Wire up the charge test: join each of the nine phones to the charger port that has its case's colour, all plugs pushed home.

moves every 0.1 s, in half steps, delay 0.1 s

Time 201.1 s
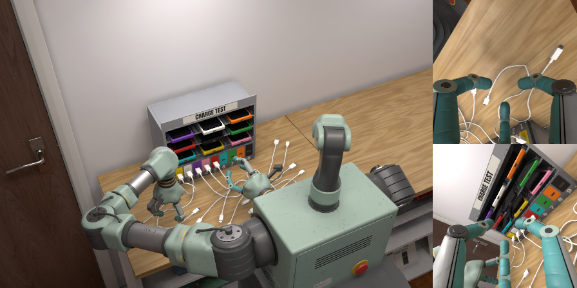C541 R506770532446501584501600499044t500470647i526515647m474515647e597800504 L454799512500600500400500491048t500532632i528484633m472484632e419740451

L586496561500562500500
L558496547500542500500
L531496527
L514496512502510500500
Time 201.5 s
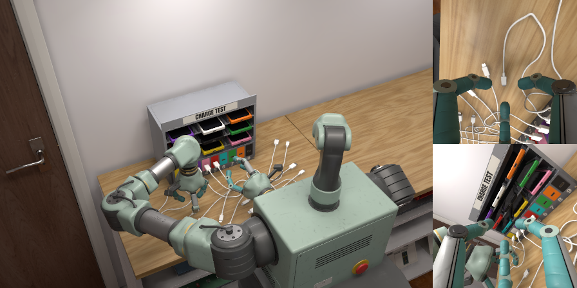C541 R506770532446501584500600499044t500470647i526515647m474515647e597800504 L469799522500600499404500528048t500532632i528484633m472484632e428742465

L506498503
hold
hold
hold
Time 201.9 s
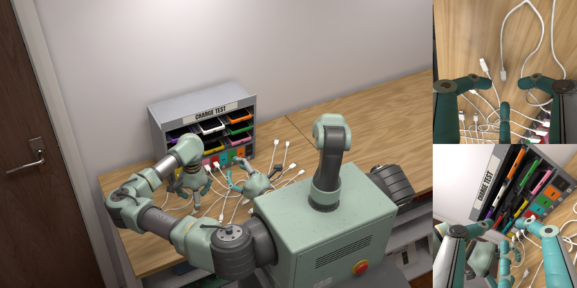C541 R506770532446501584500600499044t500470647i526515647m474515647e597800504 L471799524500600500405500532048t500532632i528484633m472484632e430742467

L504522501500494500500t500497500i497502500m504502500e510522503
L508544501500488500500t500496500i496502500e514540500
L510560501500486500500i496503500m504502500
L508560499500488500500i496503500m504502500
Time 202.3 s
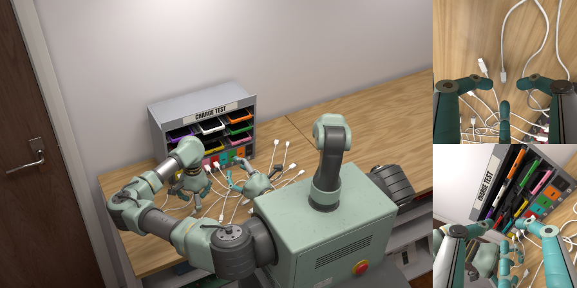C541 R506770532446501584500600499044t500470647i526515647m474515647e597800504 L471803524500600500404500528042t500529632i525486633m475486632e430744467

L506550499t500494500i496503500m504502500
L504538499i495502500m504502500
L502524498i495502500m504502500
L502514498t500497500i495502500m504503500
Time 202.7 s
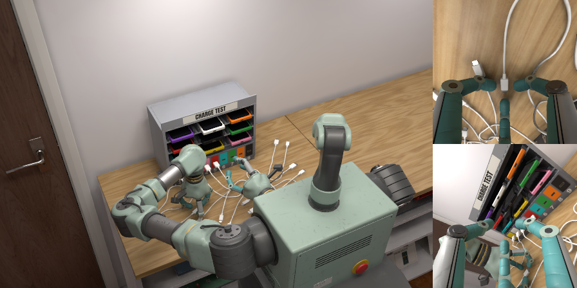C541 R506770532446501584500600499044t500470647i526515647m474515647e597800504 L472811524500600499403500525031t500523632i520488633m479488632e432751466

Lt500497500i496503500m504503500
Lt500497500i496503500m504503500
Lt500497500i496503500m504502500
Lt500496500i496503500m504502500
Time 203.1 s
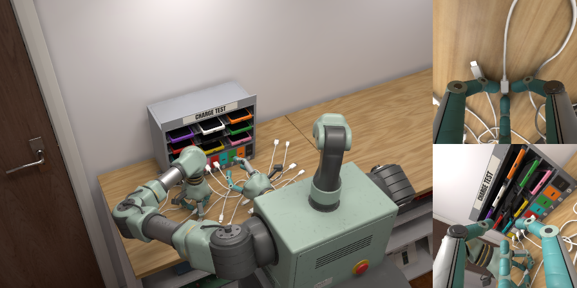C541 R506770532446501584500600499044t500470647i526515647m474515647e597800504 L472812524500600500403500525022t500520632i515491633m484491633e433752466

Lt500496500i496503500m504502500
Lt500496500i496503500m504502500
Lt500501500i500501500m501500500
Lt500499498i497502497m503502497
Lt500496497i494504495m506504495
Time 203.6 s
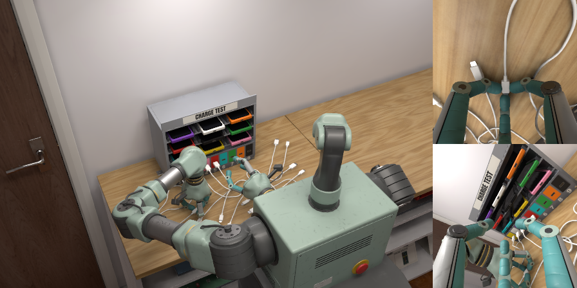C541 R506770532446501584500600499044t500470647i526515647m474515647e597800504 L472812525500600500403500525015t500517633i512493633m487492633e433752466

Lt500494496i492505494m508505494
Lm507504496
Lm504502498
Lt500494497
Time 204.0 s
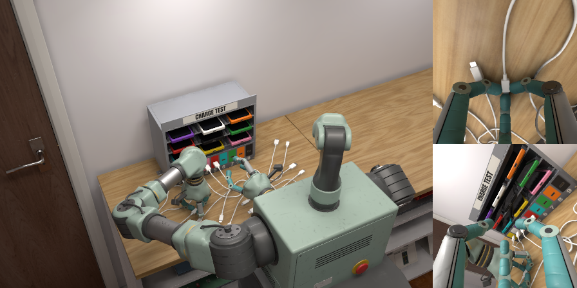C541 R506770532446501584500600499044t500470647i526515647m474515647e597800504 L472813524500600500403500525011t500517632i510492632m491495630e433752466

L502490498t500492495i491509492m505502497
L502480498i491509491m506502496
L501460496500502502500t500491494i491510491
L499440492500506502500
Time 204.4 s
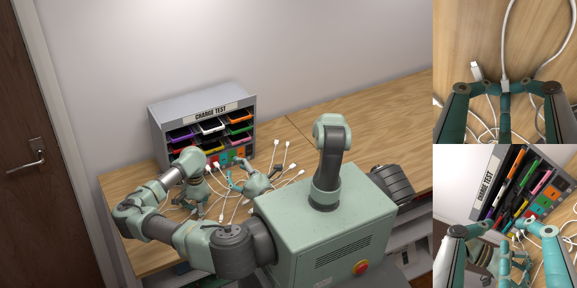C541 R506770532446501584500600499044t500470647i526515647m474515647e597800504 L472812524500600500403500525011t500517632i510492632m490495630e433752466

L495432475500520500500
L491438452500540500500
L487456423500564500500
L480474400500586500500i491512490m506502497e456506429
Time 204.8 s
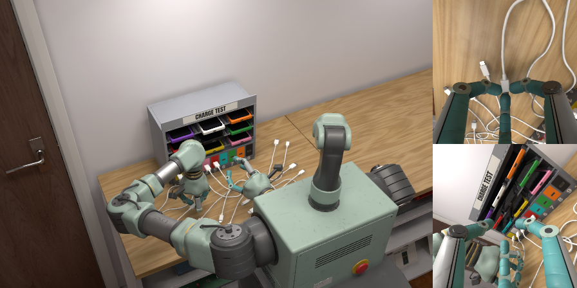C541 R506770532446501584500600499044t500470647i526515647m474515647e597800504 L471803522500600500406500533011t500517632i510492632m491495630e429745465

L476490385500598500500
L475498377500600500500
L477510381500588500500
L481524394498570500500
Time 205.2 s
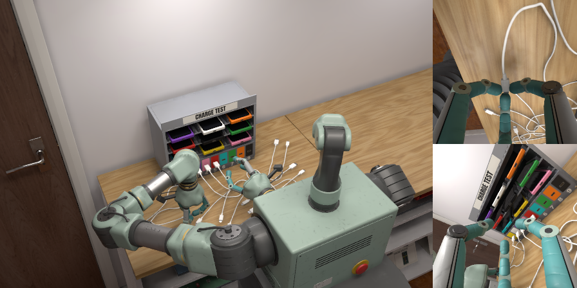C541 R506770532446501584501600499044t500470647i526515647m474515647e597800504 L467800503500600501437500577011t500517632i510492632m491495630e420747448

L485540419498546502500i491513490m505501498
L492552446
L496552471
L500542486500504500500
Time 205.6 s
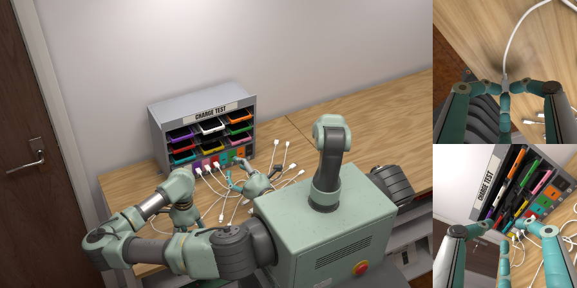C541 R506770532446501584500600499044t500470647i526515647m474515647e597800504 L464806491500600500458500591011t500517632i511493632m491495630e418751439

L501526494
Lt500493495i494511492m500499501
hold
hold
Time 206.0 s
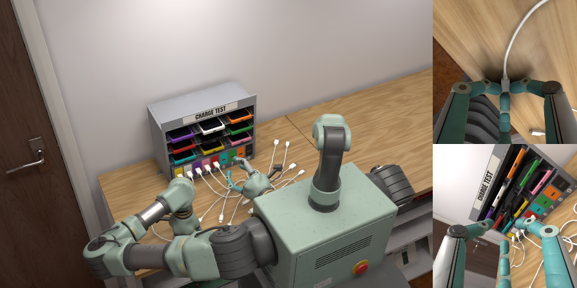C541 R506770532446501584501600499044t500470647i526515647m474515647e597800504 L464812489500600500459500591011t500517632i511493632m491495631e419755436

hold
hold
hold
L504498501
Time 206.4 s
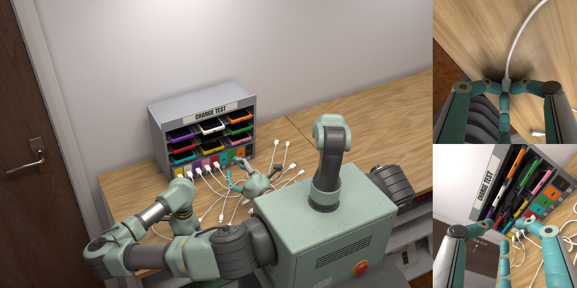C541 R506770532446501584501600499044t500470647i526515647m474515647e597800504 L464812489500600500459500591010t500516631i511494632m491494631e419755436

hold
Li493508493
hold
hold
hold
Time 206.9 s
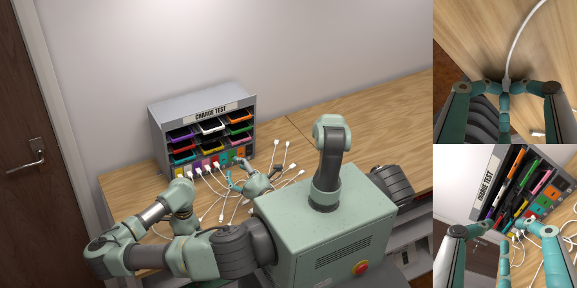C541 R506770532446501584501600499044t500470647i526515647m474515647e597800504 L464812490500600500459500591010t500516631i511494632m491494631e419755437

hold
Re497478534 Li492508492m499501500
R502498498e491456565
Re485436589
Re479428592
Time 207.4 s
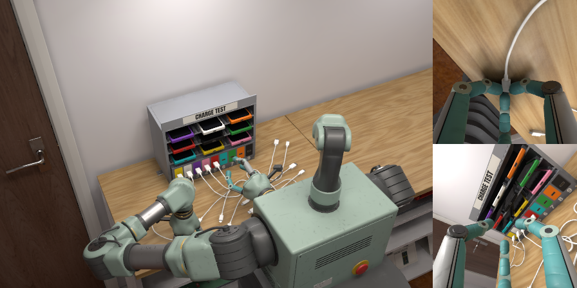C541 R506770532446501584500600499044t500470647i526515647m474515647e596798508 L464812490500600500459500591010t500516631i511494632m490494631e419755437

Re475424587
Re472422581
Re467420574
Re464420566
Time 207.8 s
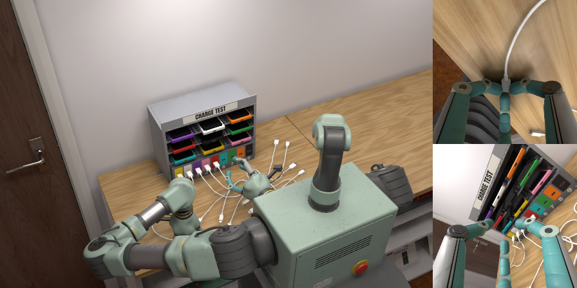C541 R506770532446501584500600499044t500470647i526515647m474515647e593787522 L464812490500600500459500591010t500516631i510494632m490495631e419755437

Re461422559
Re460424551
Re461426545
Re462430539 Lt500496498i494507494
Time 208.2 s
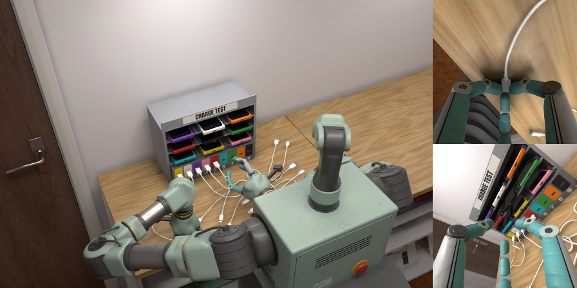C541 R506770532446501584500600499044t500470647i526515647m474515647e587775531 L464812490500600500459500591010t500516631i510494632m490495631e419755437

R509498507492502501500 Lt500498499i498503498
R518502519483502504500e505460523 Lt500501500i501500500m499500500
R534506543465506505500e542462528 Lt500502500i502499500m498499500
R549510564449508507500e573446539 L504494501t500503500i503498500m497498500
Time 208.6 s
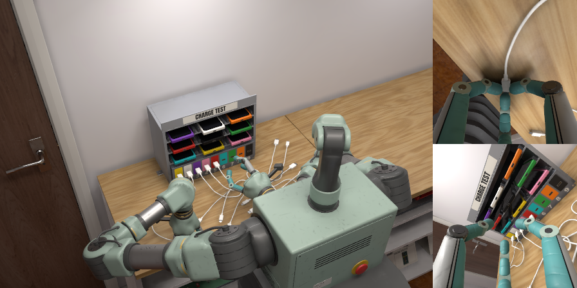C541 R508771535447506585499600492044t500470647i526515647m474515647e585765537 L464812490500600500459500591013t500517631i512493632m490494631e419755437

R565514582436510509500 Lt500504500i503498500m496497500
R574514587428512512500 L504492501t500512501i511494500m488493501
R572514573425518518500 L502482498t500515503i514492500m485491501
R563510552424526525500 L502468498t500511502
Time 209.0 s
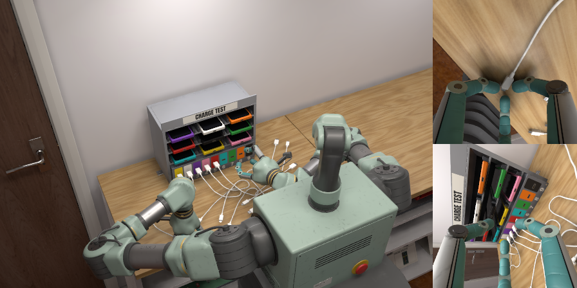C541 R517774547451530581494592462044t500470647i526515647m474515647e597757542 L465811490500600500459500591028t500525632i518489632m483490632e419755437

R549508521424534536500e560478503 L504446503504500501500t500504501i507496501
R538506501425542542500e535496497 L507430509508500503500
R530508486427548544500e517506494 L514428526521502507500t500499499
R529508480429554542500e510506497 L524434546535502513500t500500499i501500500
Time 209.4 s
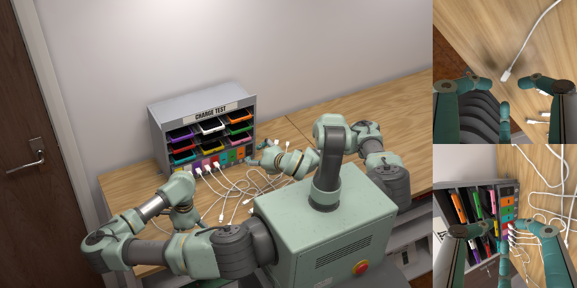C541 R525777550457556571464561430044t500470647i526515647m474515647e610752543 L465802491498600504460496591047t500532633i527484633m473484632e417749439

R529508478432558541500e504490503 L534446570548504517500e518512541
R530508476434562539500e503480507 L544456587558504518500
R532508476436566535500 L551464596564506521500
R532508474437570533500 L557466597566506522500
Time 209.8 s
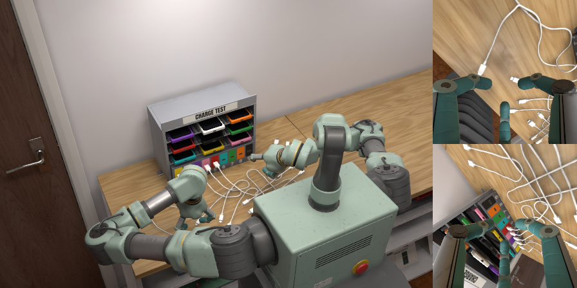C541 R529779547464570561435528429044t500470647i526515647m474515647e610751544 L470795502491596527463471588048t500532632i528484633m473484632e419750444

R535508471437572531500 L562466590568506522500
R537508467439574528500 L568468578568506522500
R540508463442578524500 L573468569568504522500
R540508461445582520500 L574468561567504524500
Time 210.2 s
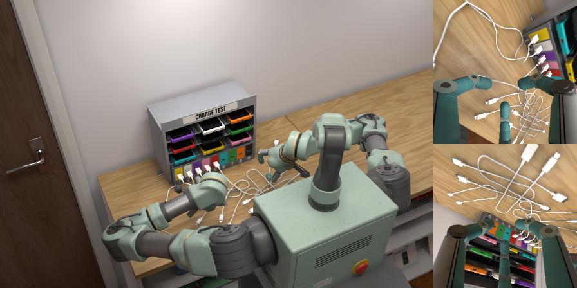C541 R535781542472583548410495456044t500470647i526515647m474515647e612746545 L479790518481578559471438573048t500532632i528484633m473484632e427759453

R540510459447584517500 L575468553567504524500
R542510460448586513500 L574468547567502526500
R540510461452586509500e514468504 L572468535567502526500
R538508463455588506500 L568468522567502526500
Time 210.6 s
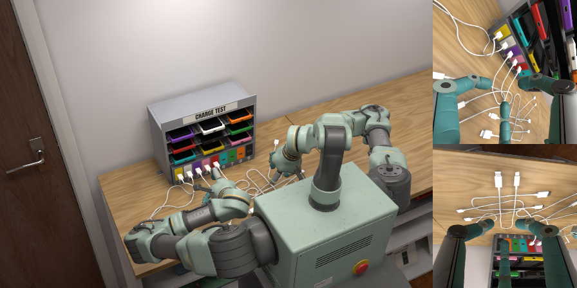C541 R541783536482593532402480504044t500470647i526515647m474515647e614738547 L490785528474550583482413546048t500532632i528484633m473484632e439771459

R535510467457590502500 L557470510565504524500
R531510468460592498500 L548472501561504523500
R528510474462590495500 L535476495552504518500
R524508475465584493500e508480501 L525480494538502514500
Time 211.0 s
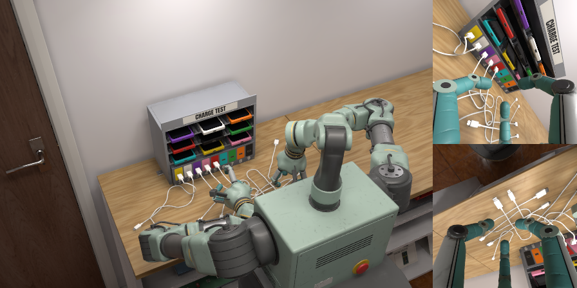C541 R548786530494599514420487559044t500470647i526515647m474515647e616732547 L499780530471512595496401511048t500532632i528484633m473484632e448777463

R519506482471570494500e512488500 L513486494525502508500
R514504486479552495500e508500497 L507492497
R509502491486532496500e506500499
hold
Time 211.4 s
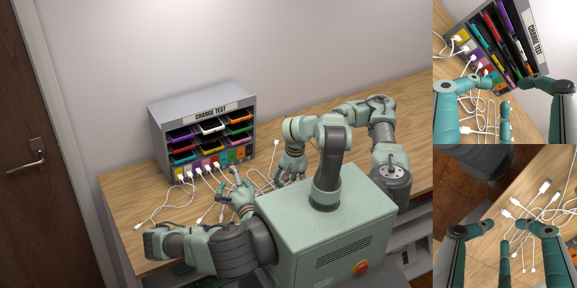C541 R551787528500600501442499581044t500470647i526515647m474515647e617730547 L501778530471501596500400501048t500532632i528484633m473484632e449777464

hold
R501498496500500500500
hold
hold
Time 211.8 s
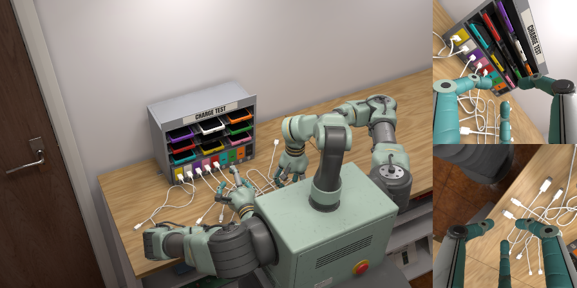C541 R551787527500600499446501584044t500470647i526515647m474515647e618730547 L501778530472501596500400500048t500532632i528484633m473484632e449777464

hold
hold
R498496498 L499498496
L497498495
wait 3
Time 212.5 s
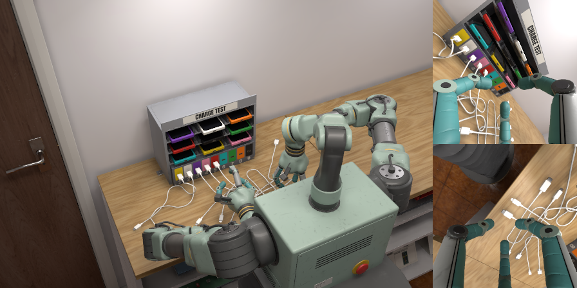C541 R551787527500600500445500584044t500470647i526515647m474515647e617730547 L501778530472501596500400501048t500532632i528484633m473484632e449777463

hold
Rt500498501i502501501m498501501
Rt500487503i512507503m489507503
Rt500468504i528516504m473516504
Rt500459501i538522500m462522500
Rt500463497i535520497m465520497
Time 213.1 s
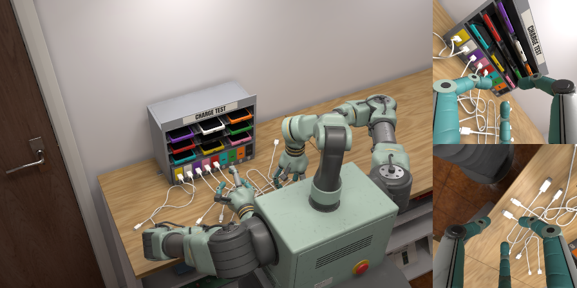C541 R551787527500600500445500584083t500449651i543524651m458524651e617730547 L501778530472501596500400501048t500532632i528484633m473484632e449777463

Rt500477495
Rt500488497i510506497
hold
hold
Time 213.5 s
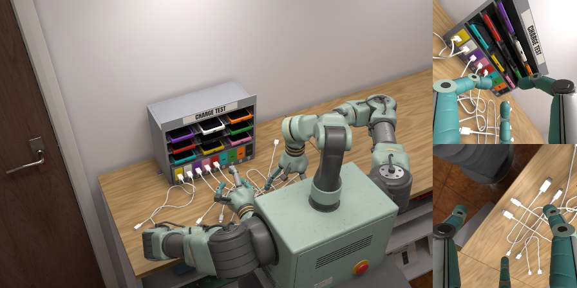C541 R551787527500600500445500584142t500420647i570540647m430540647e617730547 L501778530472501596500400501048t500532632i528484633m473484632e449777463

Lt500501501i501500501m499499501
Lt500508507i507496507m492496507
Lt500524514i522487514m478487514
Lt500536514i534480514m465480514
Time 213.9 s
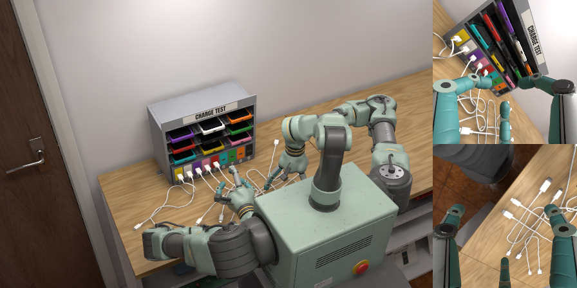C541 R551787527500600500445500584142t500417647i571541647m429541647e617730547 L501778530472501596500400501051t500534634i529483634m471483634e449777463

Lt500536508i532481508m468481508
Lt500528501i524486501m476486501
Lt500516498i512493498
hold
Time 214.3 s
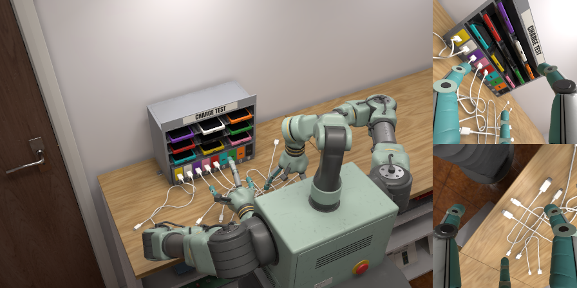C541 R551787527500600500445500584142t500417647i571541647m429541647e617730547 L501778530472501596500400501135t500575648i566462648m434462648e449777463

hold
R498500498t500506500i495497500m505497500 Lt500492500i496503500m505503500
R498502498t500513500i490494500m510494500 Lt500485500i490506500m510506500
R499506496i490495500 Lt500487500i490506500
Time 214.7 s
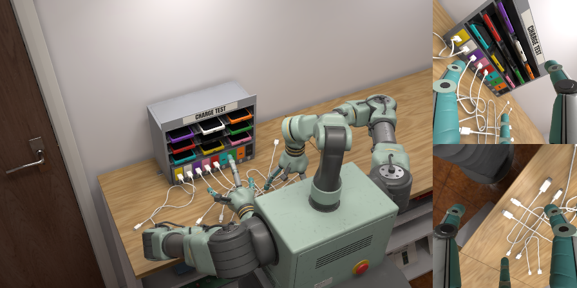C541 R551787527500600500445500584142t500419647i570540647m430540647e617730547 L501778530472501596500400501142t500580647i570460647m430460647e449777463

R501508496t500509499i491495499m508495499 Lt500492499i491505499m509505499
R501512496t500506499i491495499m508495499 Lt500495500i491505500m509505500
R500514498t500505500i491495500m509495500 Lt500496500i490505500m509505500
R500514498t500506500i490494500m510495500 Lt500495500i490506500m510506500
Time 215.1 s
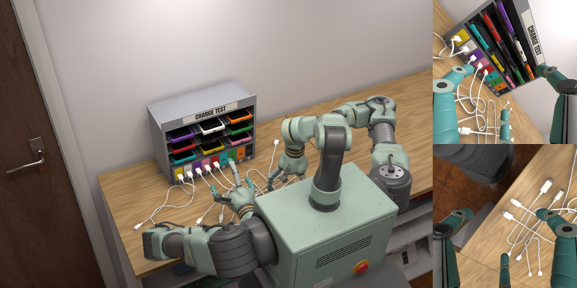C541 R551788527500600500445501584117t500432646i557533647m442533647e617731547 L501778530472501596500400501117t500566646i557467647m443467647e449777463

R500514498t500507500i489494500m510494500 Lt500494500i490506500m509506500
R500514498t500508500i490494500m510495500 Lt500493500i490506500m510506500
R500514498t500508500i490494500m510494500 Lt500492500i490506500m510506500
R500514498t500508500i490494496m510494497 Lt500492500i490506500m510506500
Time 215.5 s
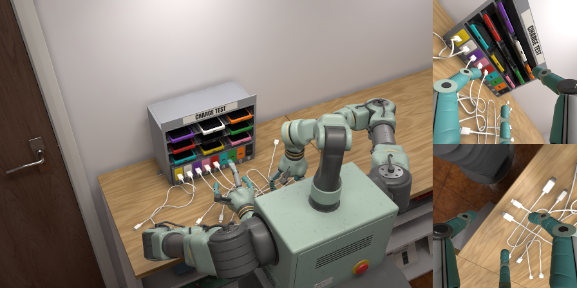C541 R551791527500600500445501584094t500441646i545526647m454527647e617733547 L501778530472501596500400501094t500559647i546474647m454473647e449777463

R500514498t500508500i490494492m510494493 Lt500492500i490506500m510506500
R500516498t500508500i489494488m510494489 Lt500492500i489506500m511506500
R500516498t500510498i496497494m507496491 Lt500490500i489506500m511506500
R498514498t500512493i496498494m504498494 Lt500488500i495503500m505503500
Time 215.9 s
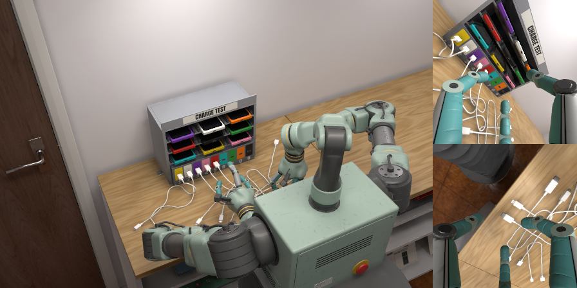C541 R551794527500600500445500584068t500450647i532519639m467519641e618735547 L501778530472501596500400501070t500549647i534480647m465480647e449777463

R498514498t500512490i498499496m503498495 Lt500488500i495503500m505503500
R499514496t500511488m502499497 Lt500488500
R501514496t500512495i491495496m510495495 Lt500499500i495503499m505503499
R501514496t500498502i500500499m500500499 Lt500495498i490506496m511506496
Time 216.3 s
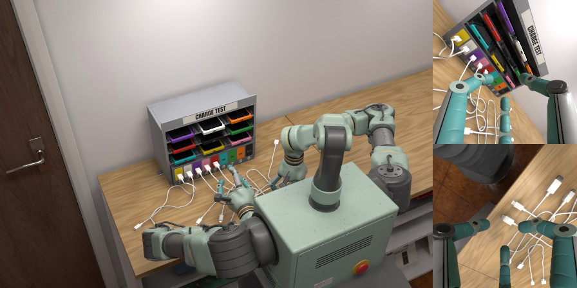C541 R551796527500600500445500584051t500465637i528516633m472516633e618737546 L501778530472501596500400501050t500535647i527485647m472484647e449777463

R500512498t500499500i501500500m499501500 Lt500499500i499501500m502501500
R500510498t500498497 Lt500491499i494503498m507504498
R500506498i502501501 Lt500499501i505497502m495497502
Lt500499501
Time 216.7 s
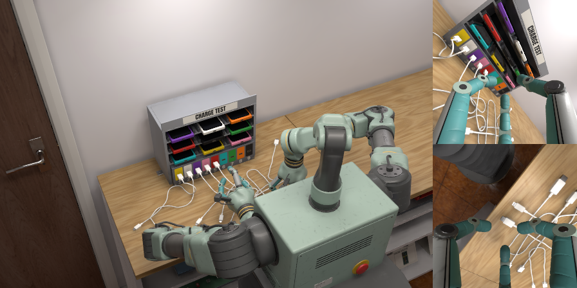C541 R551799527500600500445500584048t500467635i527515632m473516632e618739546 L501778530472501596500400501038t500531646i522488645m478488646e449777463

hold
hold
R498522498500506500500t500504500i496498500m503498501
R499544496500510500500t500505500m504497501e502544488
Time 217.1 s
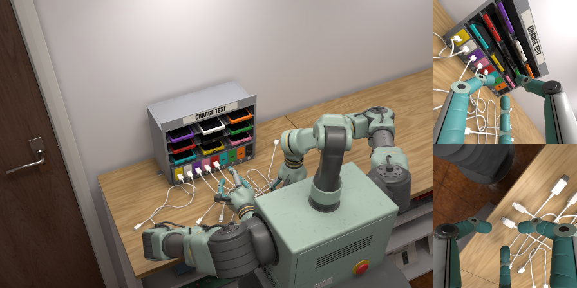C541 R551799527500600500445500584048t500468633i528516633m473516632e618740546 L501778530472501596500400501043t500530647i525485647m475485647e449777463

R499560496502514500500t500504500i496498500m504497500
R501560494502512500500t500504500i496498500m505497500
R501548496t500506500i496498500m505497500
R501536496i496497500
